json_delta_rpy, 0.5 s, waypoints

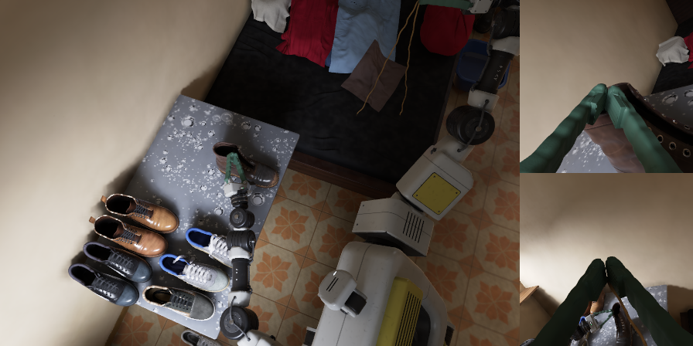R 282 -793 741, 94 34 0, 33 -90 -28, 0. L 729 -382 192, 52 -85 4, -59 -40 -71, 0. Camera 352 135 1540, 17 -34 -93, -93 -38 -4

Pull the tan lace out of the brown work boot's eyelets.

{"right": {"position": {"x": -2.4, "y": -5.0, "z": 8.3}, "rotation": {"roll": 1.0, "pitch": 0.4, "yaw": -0.2}, "grip": 0.02}, "left": {"position": {"x": 2.9, "y": 1.6, "z": -8.0}, "rotation": {"roll": 0.6, "pitch": 0.2, "yaw": 0.3}}}
